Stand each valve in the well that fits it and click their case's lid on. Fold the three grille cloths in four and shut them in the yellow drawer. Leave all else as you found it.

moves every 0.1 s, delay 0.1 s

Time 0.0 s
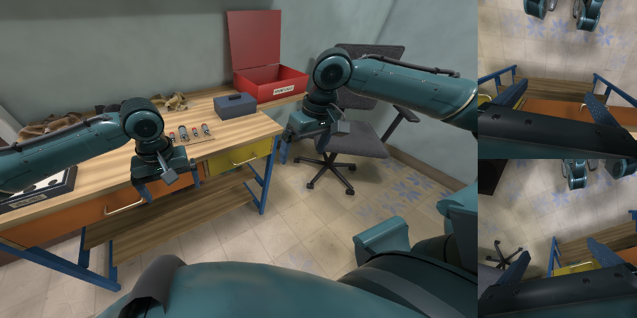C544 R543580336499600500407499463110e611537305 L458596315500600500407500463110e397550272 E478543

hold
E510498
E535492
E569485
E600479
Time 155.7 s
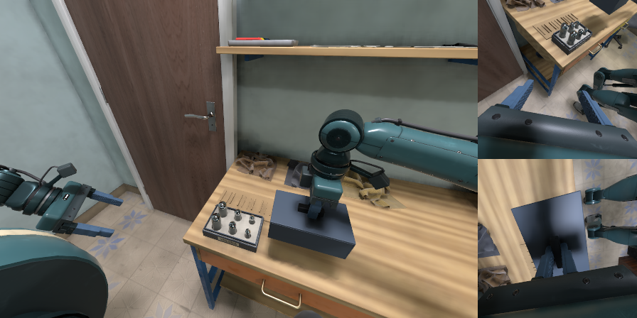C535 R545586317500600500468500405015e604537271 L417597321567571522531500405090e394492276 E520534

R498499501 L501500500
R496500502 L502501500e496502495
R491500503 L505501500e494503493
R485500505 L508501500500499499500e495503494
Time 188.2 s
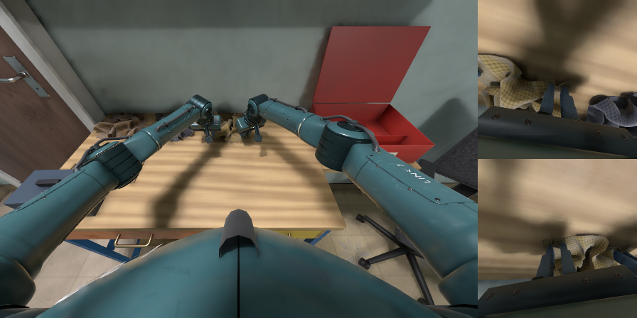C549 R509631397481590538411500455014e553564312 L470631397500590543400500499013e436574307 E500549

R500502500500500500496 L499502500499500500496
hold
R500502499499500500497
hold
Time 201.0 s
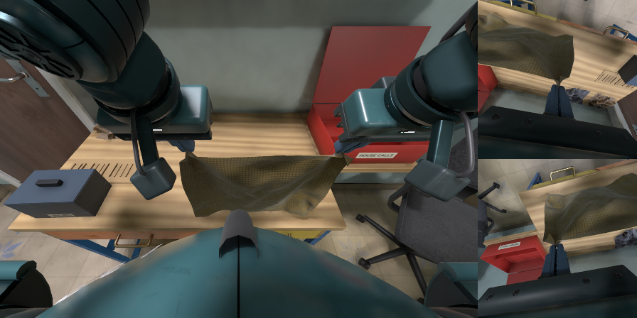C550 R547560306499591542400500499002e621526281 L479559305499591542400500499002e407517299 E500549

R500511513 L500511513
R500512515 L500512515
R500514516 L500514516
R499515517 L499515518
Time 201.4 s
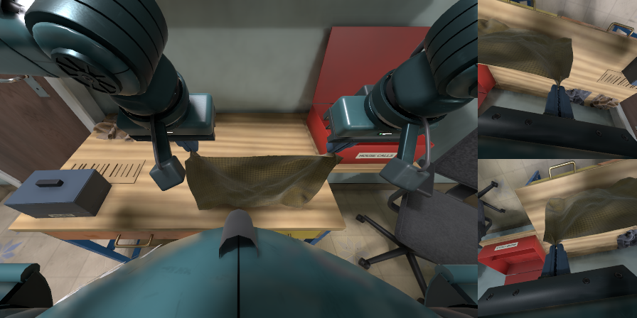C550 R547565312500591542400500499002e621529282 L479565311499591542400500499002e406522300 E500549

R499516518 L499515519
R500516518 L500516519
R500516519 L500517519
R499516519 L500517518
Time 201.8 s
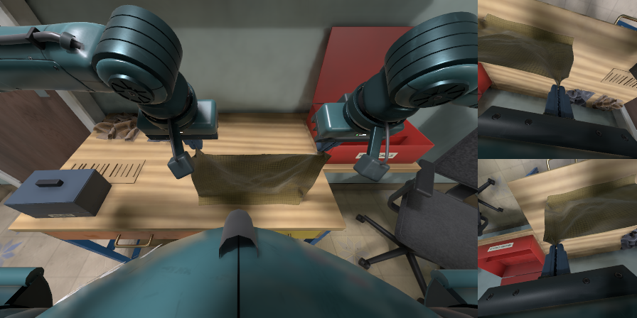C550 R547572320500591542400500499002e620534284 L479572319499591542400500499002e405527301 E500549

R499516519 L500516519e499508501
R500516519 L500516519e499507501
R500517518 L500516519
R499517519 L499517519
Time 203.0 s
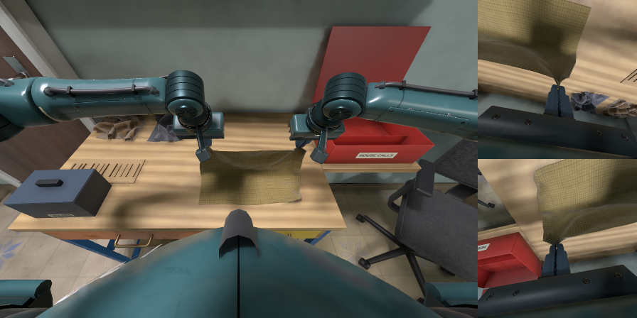C550 R547594345500591542400500499002e615543291 L479594344499591542400500499002e406541304 E500549

R499516519 L500516519
R499517519 L500517519
R499517518 L499517519
R500516518 L499516518
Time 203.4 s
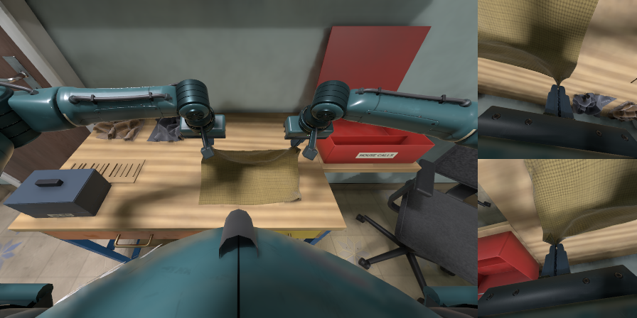C550 R547601353500591542400500499002e612547294 L479601353499591542400500499002e408545305 E500549

R500515517 L500515517
R500513516 L500513516
R499511514 L500511513
R500508510 L500509510
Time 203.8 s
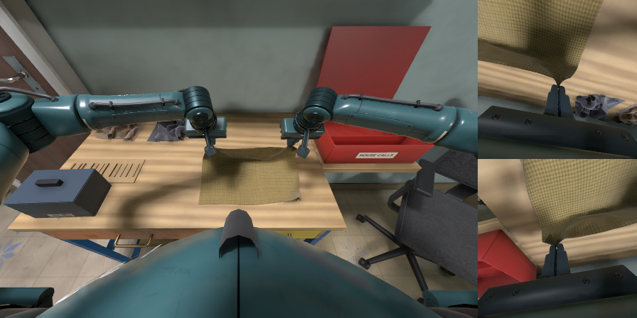C550 R547607360500591542400500499002e608550296 L479607360499591542400500499002e411548306 E500549

R500506507 L500506507
R500504504 L500503504
R500502502 L500502502e502498501
Le502498501
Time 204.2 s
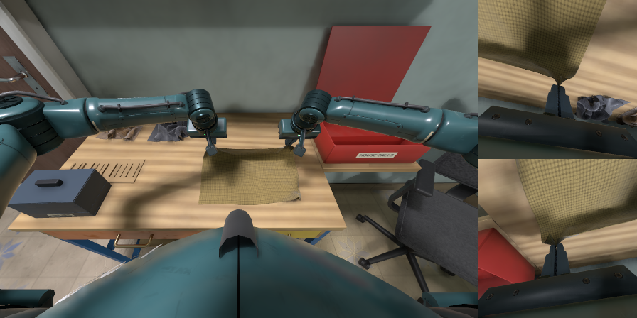C550 R547610363500591542400500499002e607550297 L479610362499591542400500499002e412549307 E500549

hold
hold
hold
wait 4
R500504507 L499505508
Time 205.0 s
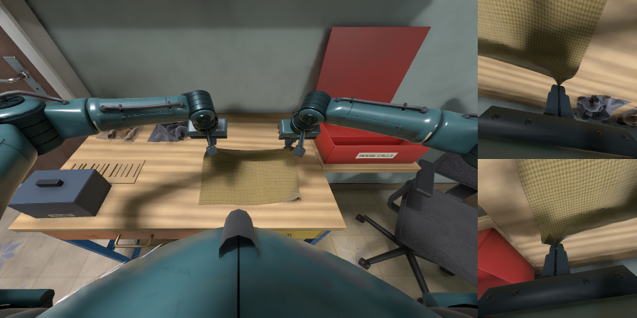C550 R547610363500591542400500499002e607551297 L479610362499591542400500499002e412549307 E500549

R499510517 L498511517
R495519530 L495519530
R491523541 L492522540
R486522546e462510521 L487522545e519511506
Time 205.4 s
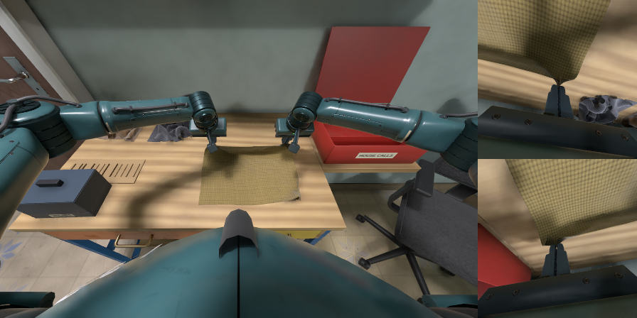C550 R545617375500591541400500499002e599555302 L477617375499591542400500499002e417553309 E500549

R482517544e458507520 L483517544e517507505
R483510533 L483510534
R487505521 L487505522
R493501510 L493502510
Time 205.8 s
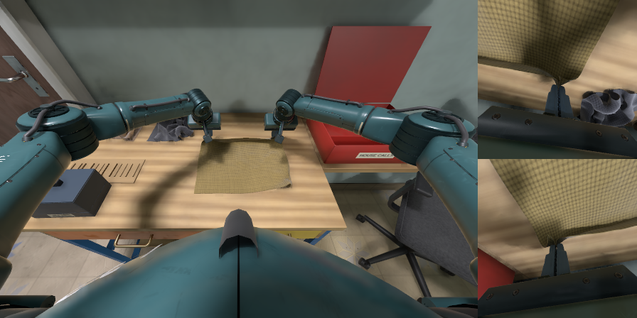C550 R539622390500591542400500499002e584557309 L470622389499591542400500499002e423555310 E500549

R497500504 L498500503
hold
hold
hold
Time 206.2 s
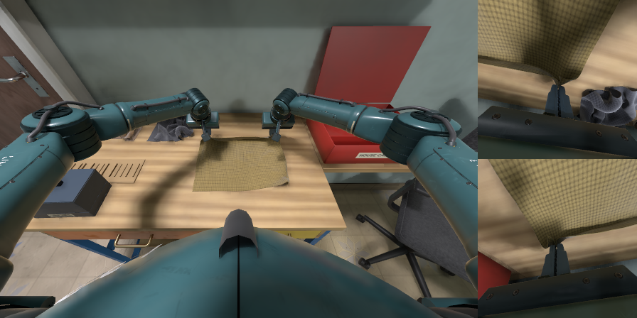C550 R538622391500591542400500499002e583557310 L469622390499591542400500499002e423556310 E500549

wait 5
R500497498 L501497498
R501494495 L501494495
R501486489 L501485489
R502479483 L501478481
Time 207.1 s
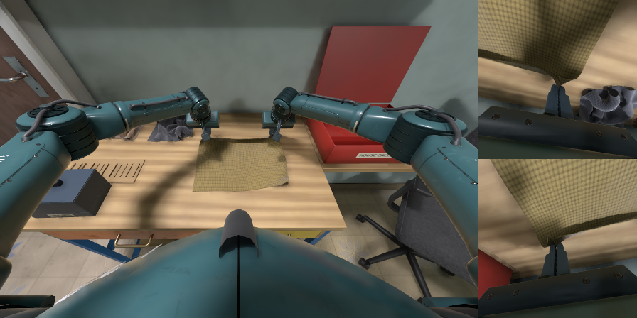C550 R538619388500591542400500499002e586556309 L470619387499590543400500499002e420554310 E500549

R502473473 L501472471
R503471464 L502471461e475481492
R504476457 L503476453
R503484453e528489485 L503485449
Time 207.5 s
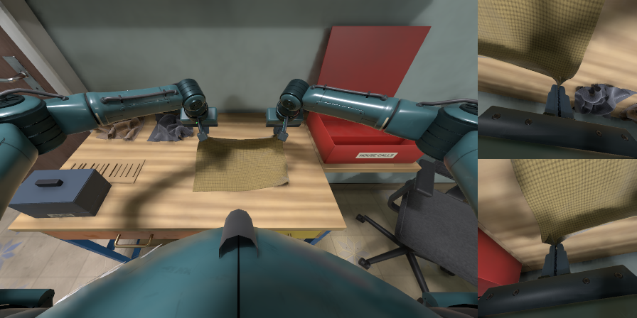C550 R539608374500590543400500499002e597550304 L471608372500590543400500499002e410547306 E500549

R503498451e523494486 L502498447
R503510451 L502511447
R502522454 L502522450
R502528458 L502528454
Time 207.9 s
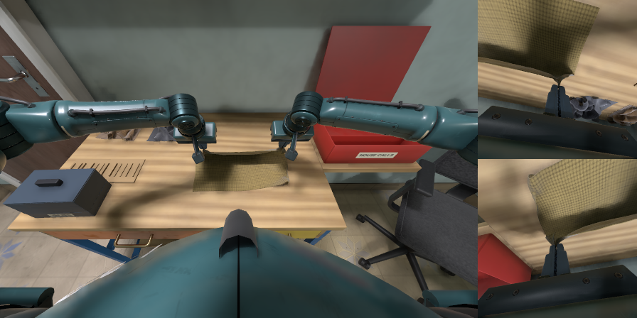C550 R540610353500591543400500499002e607551298 L472610349500590543400500499002e402549301 E500549

R501527467 L501527463e495512495
R501523475 L501523472e498509497
R501516485 L501516482
R501509493 L500509491
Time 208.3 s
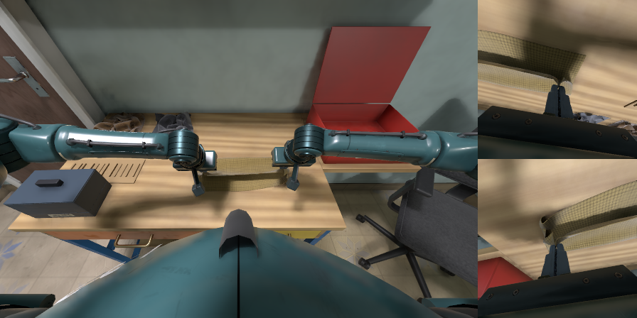C550 R540620342500591542400500499002e610556294 L472620337500591542400500499002e400554300 E500549

R500504497 L500503497
L500501499
hold
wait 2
R502499494 L502500493
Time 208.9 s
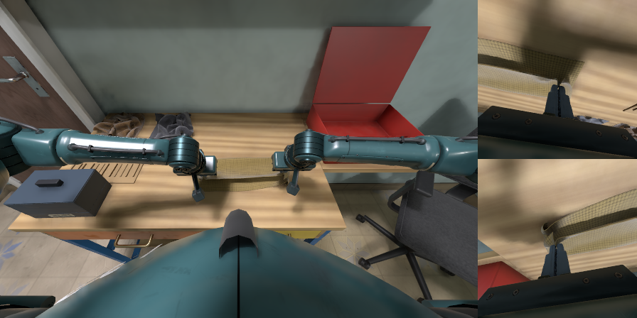C550 R540621341500591542400500499002e610556294 L472621336500591542400500499002e400554299 E500549

R503499487 L503502486
R501506485 L500508483
R498514488 L496514486
R496517495 L497517494
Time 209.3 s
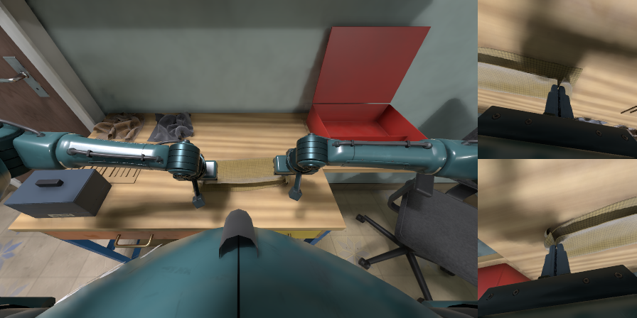C550 R541623337500591542400500499002e611558293 L472624330500591542400500499002e400557298 E500549

R495514501 L501516500
R497508502e496500504 L502510501
R499503501e499498502 L501504501
hold
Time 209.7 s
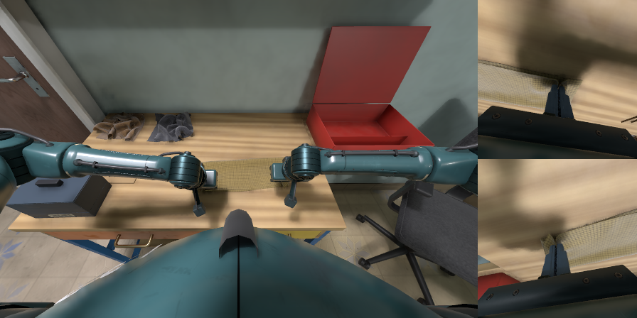C550 R539628336500591542400500499002e609559294 L472629330500591542400500499002e400559298 E500549

L500500500
hold
hold
R500500500500500500510 L500500500500500500510
R500500500500500500507 L500500500500500500507
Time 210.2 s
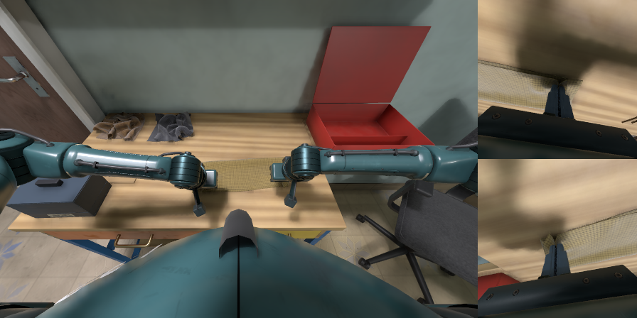C550 R539628336500591542400500499003e609559294 L472629330500591542400500499003e400559298 E500549

hold
hold
hold
hold
R500500500500500500508 L500500500500500500508
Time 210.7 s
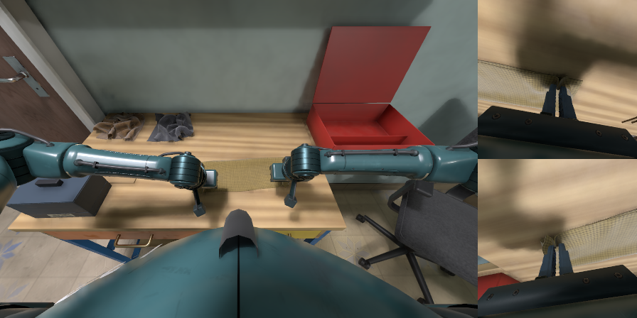C550 R539628336500591542400500499008e609559294 L472629330500591542400500499008e400559298 E500549

hold
hold
hold
R500500500500500500508 L500500500500500500508
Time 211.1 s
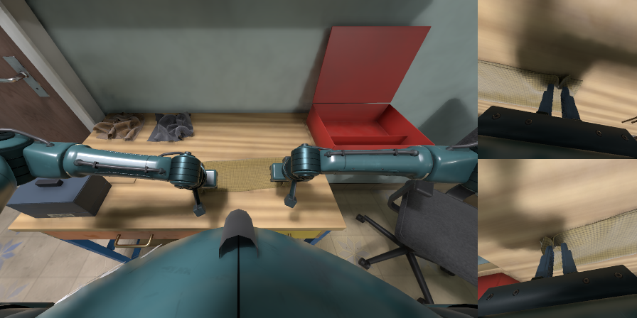C550 R539628336500591542400500499016e609559294 L472629330500591542400500499016e400559298 E500549

hold
R500500500500500500508 L500500500500500500508
hold
hold
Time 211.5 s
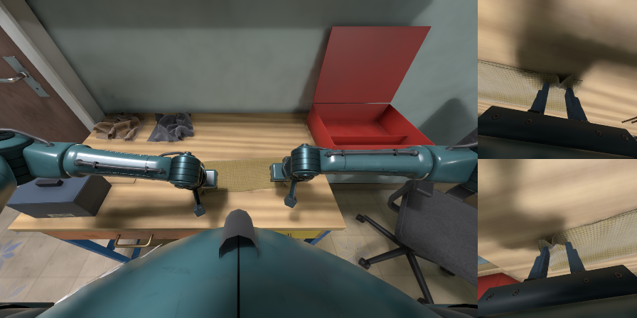C550 R539628336500591542400500499032e609559294 L472629330500591542400500499032e400559298 E500549

hold
R500498500 L500497500
R500495500 L499493500
R501489501 L495484502e495488499
R503483503 L491475503e491482497
